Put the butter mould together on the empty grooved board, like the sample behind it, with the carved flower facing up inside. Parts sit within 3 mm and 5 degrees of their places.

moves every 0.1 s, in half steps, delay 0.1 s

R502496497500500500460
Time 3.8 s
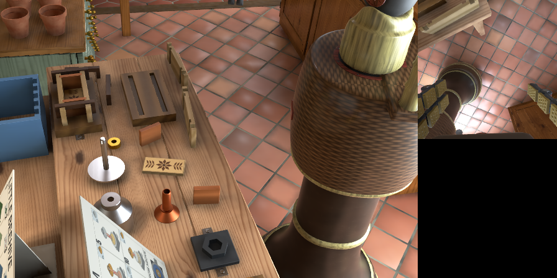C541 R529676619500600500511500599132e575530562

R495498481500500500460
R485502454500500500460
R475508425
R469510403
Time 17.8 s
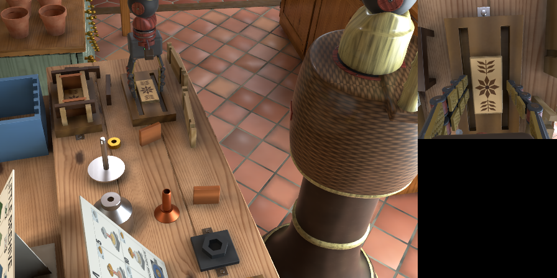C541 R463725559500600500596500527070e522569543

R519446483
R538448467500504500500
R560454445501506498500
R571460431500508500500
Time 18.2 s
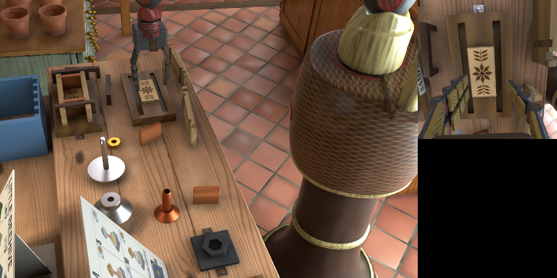C541 R467715555499600500597501525070e527561540

R579466421498508499500
R581470422498508499500
R581474422499508497500
R582478425499508497500
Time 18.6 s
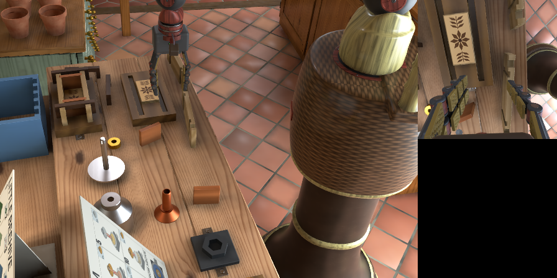C541 R485708537499600500598501519070e539547529

R568484436498506499500
R555488451498504499500
R530492473
hold
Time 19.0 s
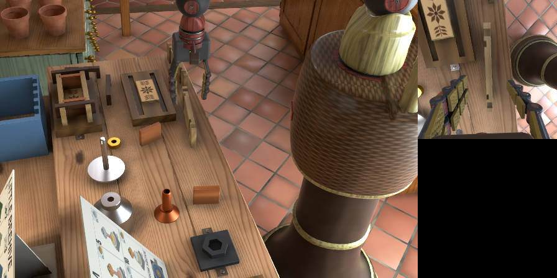C541 R496706526499600500599501516070e545543523

hold
hold
R503496502
hold
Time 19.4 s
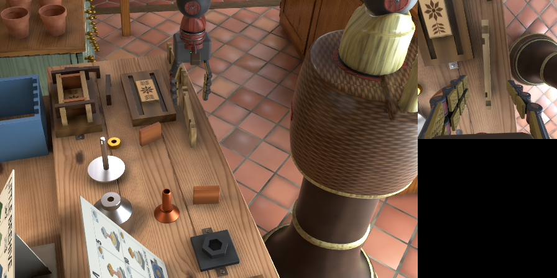C541 R496706526500600500599500516070e544543523

R506496501
hold
hold
hold
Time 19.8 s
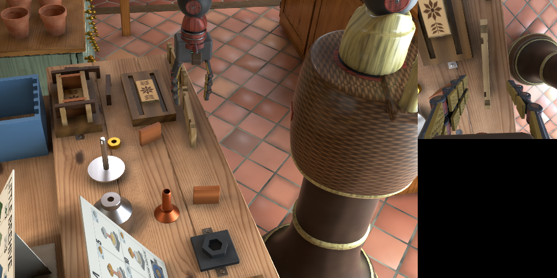C541 R496706526500600500599500516070e545543523

R501516503500500500464
R499536502
R502558501
R500564500
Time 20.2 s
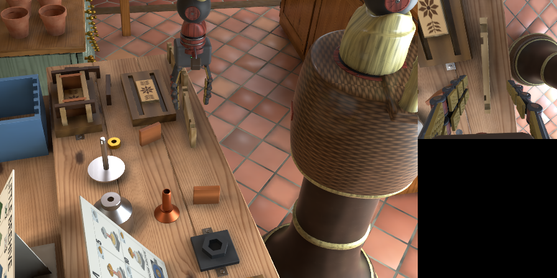C541 R496711526500600500599500516069e542545523

R502556501
R502538501
R502516501
hold
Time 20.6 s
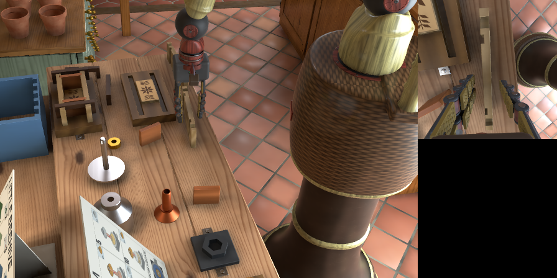C541 R496722526500600500599500516035e534554524

hold
hold
hold
hold
R501498503
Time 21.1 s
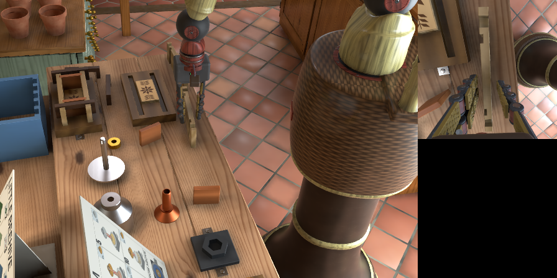C541 R496722526500600500599500516034e534554524

R500500504
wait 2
R502496501
hold
R502496501500502500466
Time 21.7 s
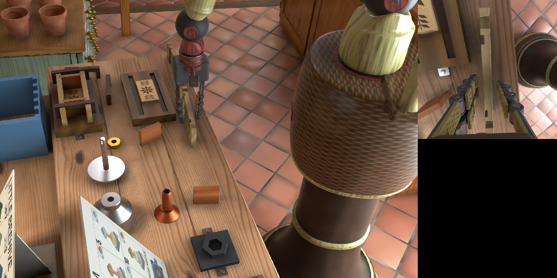C541 R496722526500600500599500516034e534555524

hold
hold
hold
hold
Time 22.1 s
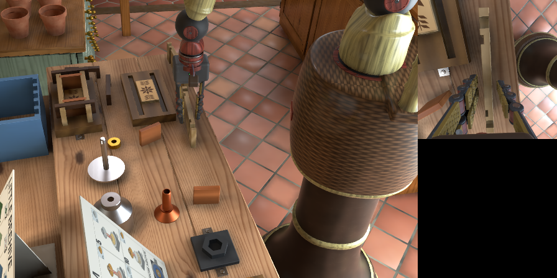C541 R495722526500600500599500515032e534555524

hold
hold
hold
hold
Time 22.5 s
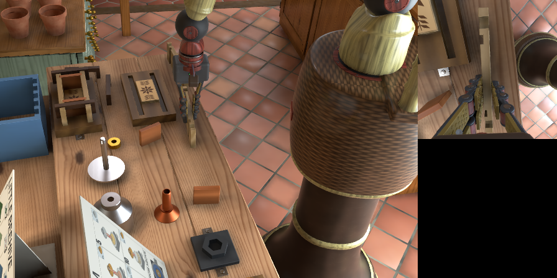C541 R495722526500600500599500515014e534555524

hold
R501484503499498502500
R498462508
R485442526500496500500
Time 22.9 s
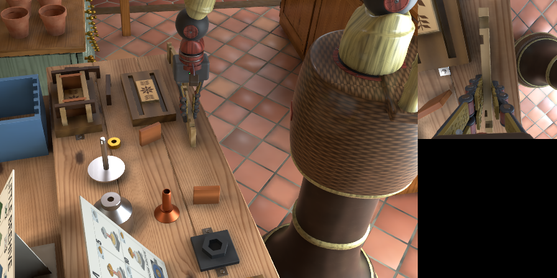C541 R495721526500600500599501516013e535554524

R469438549501494498500
R449448570500492500500
R436464585500492500500
R432478592500490500500
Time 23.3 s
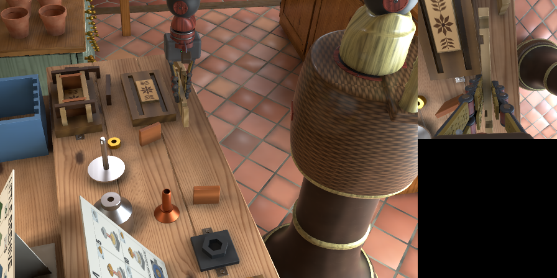C541 R488710537500600499598501520013e538548529

R433488593503490499500
R443496580502492501500
R461506558
R478508533503498502500
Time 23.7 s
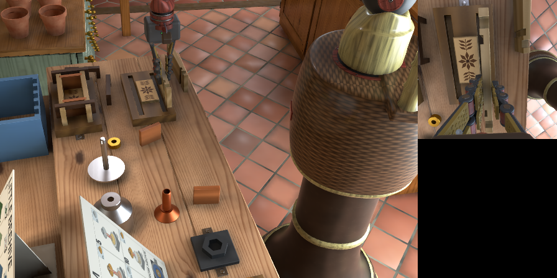C541 R473709555501600499597500526013e533554540

R493504512503498502500
R500498500
hold
hold
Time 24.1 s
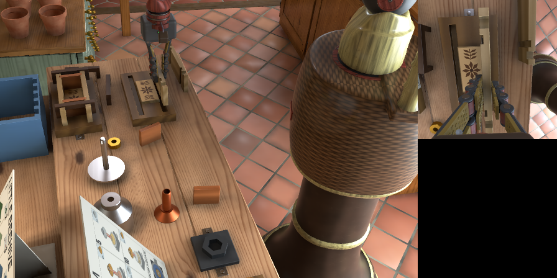C541 R472710557500600500596500527013e532555540

hold
hold
hold
R503496499
hold
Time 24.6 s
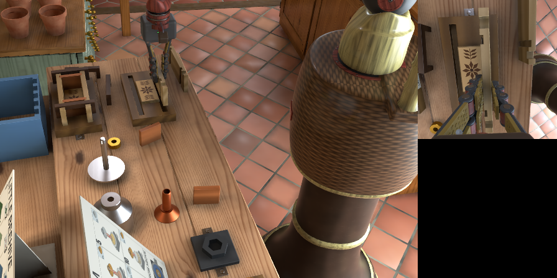C541 R472710557500600500596500527013e532555540

hold
R501506498503500502500
R502514497508500502500
R502518497508500502500
R499512497505500503500
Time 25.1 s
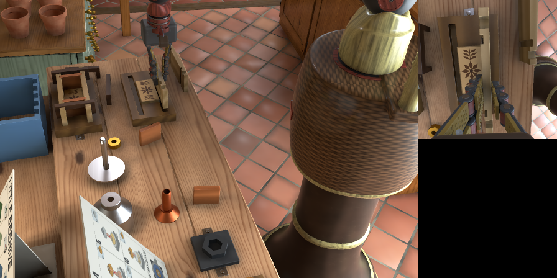C541 R472713556499600504596500527013e531556539

R501510498503500502500
R503510499
R504510498
R503506495
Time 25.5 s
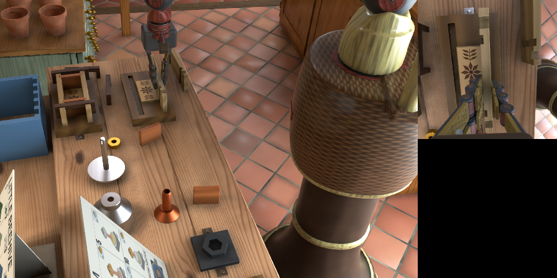C541 R472716556498600505596501527013e530558538

R502504497496500500500
R502502501494500499500
R502504504492500498500
R502504504494500499500
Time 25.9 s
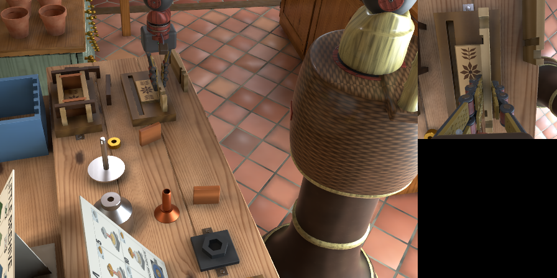C541 R472717556499600502596500527013e529559539

hold
hold
hold
R501500498502500501521
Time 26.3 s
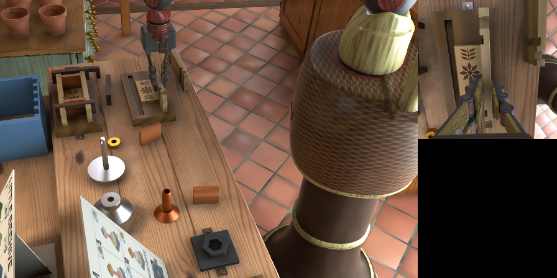C541 R472718556499600500596501527013e529560541

hold
hold
hold
R502498501500500500500
hold
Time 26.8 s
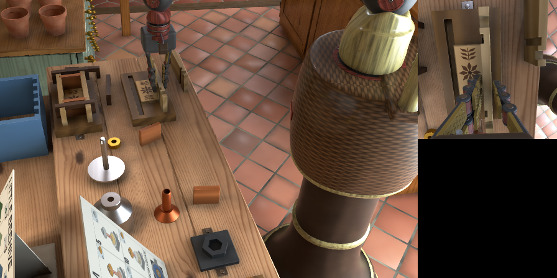C541 R472718556499600500596501527023e528560541

hold
hold
R503484499
R503462499
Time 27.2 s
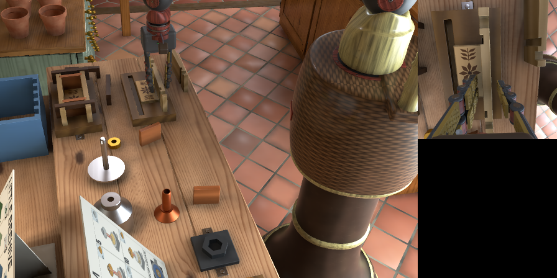C541 R472718556499600500596501527034e528560541

R502448501
R504446505
R512458523
R520470549501498498500
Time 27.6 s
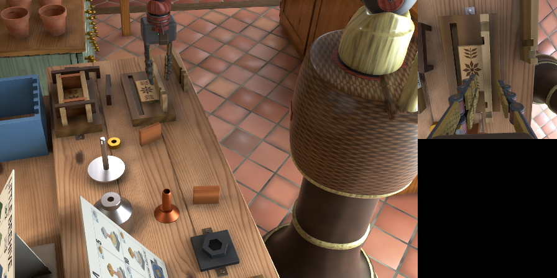C541 R472710557499600500596501527034e532554540

R531480574
R535484590498496499500
R540488598
R541492599500496500500
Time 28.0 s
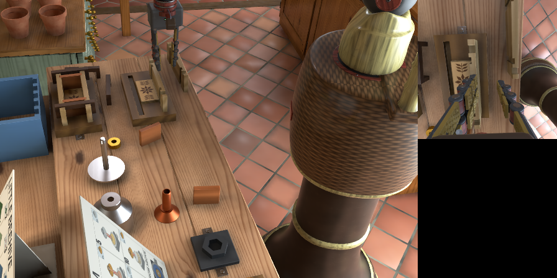C541 R477706570500600500596500528034e537551547

R539496588
R529500568
R518502543501498498500
R508500518
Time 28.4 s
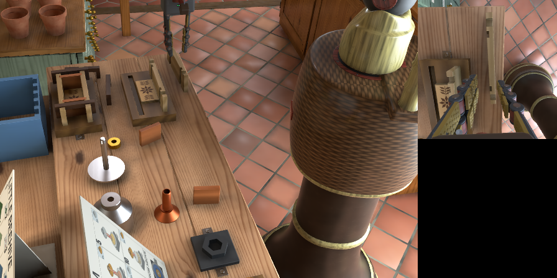C541 R485705588499600499595501530034e541552557

hold
hold
R502496497502500501500
hold
